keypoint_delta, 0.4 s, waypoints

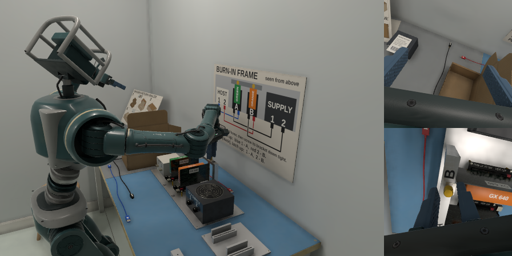R 90 502 1143, 0 100 -1, -63 -1 -78, 26. L -399 240 1476, 68 51 52, 61 -1 -79, 110. Base. Camera 669, 0 31 95, 100 0 0

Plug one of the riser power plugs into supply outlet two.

R500439501 L500500500 B500500500
